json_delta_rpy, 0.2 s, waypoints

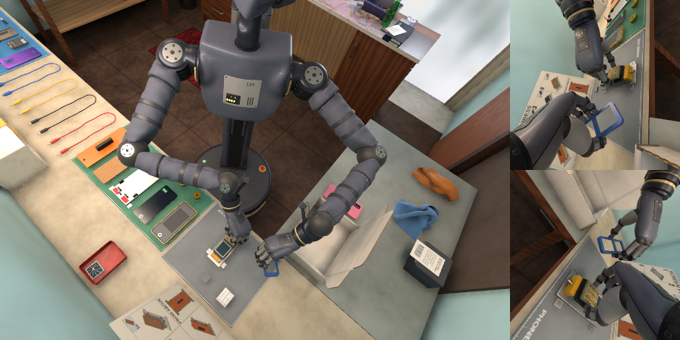R 541 37 46, 34 -25 -91, 60 80 0, 22, tips 15 21 124, 15 72 125, 7 44 68, -10 41 61, -21 40 55. L 607 164 81, 41 -7 -91, -11 99 -13, 42, tips 15 -19 124, 21 -76 126, 4 -76 125, -13 -75 122, -27 -71 109. Base. Camera 777 10 958, -49 8 -87, -7 99 13

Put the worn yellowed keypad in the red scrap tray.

{"right": {"position": {"x": 0.9, "y": -5.0, "z": 26.5}, "rotation": {"roll": 0.0, "pitch": 0.0, "yaw": -0.8}, "grip": 0.07, "thumb": {"thumb_x": 0.0, "thumb_y": 4.5, "thumb_z": 0.0}, "index": {"index_x": 0.0, "index_y": -4.5, "index_z": 0.0}, "middle": {"middle_x": 0.0, "middle_y": 0.0, "middle_z": -2.1}, "ring": {"ring_x": 0.0, "ring_y": 0.6, "ring_z": -1.3}, "little": {"little_x": 0.1, "little_y": 0.6, "little_z": -1.4}}, "left": {"position": {"x": -0.1, "y": 0.0, "z": 0.2}, "grip": 0.28, "thumb": {"thumb_x": 2.3, "thumb_y": -40.0, "thumb_z": -15.0}, "index": {"index_x": 0.0, "index_y": 24.8, "index_z": -6.4}, "middle": {"middle_x": 0.0, "middle_y": 14.9, "middle_z": -5.5}, "ring": {"ring_x": 0.6, "ring_y": 4.8, "ring_z": -0.9}, "little": {"little_x": 0.1, "little_y": 0.2, "little_z": 0.0}}}
